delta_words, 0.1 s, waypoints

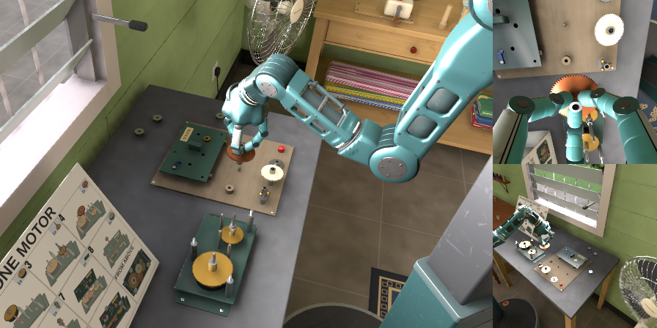R 53 714 787, -1 100 1, 66 1 -76, 8, tips 0 -12 151, 11 7 151, -10 6 151. Base. Camera 892, 6 70 71, 100 -9 0

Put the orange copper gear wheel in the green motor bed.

R left 3 near 55 tipnear 1 ccw 5 close 8t500514492i480489486m520489486 B499500500
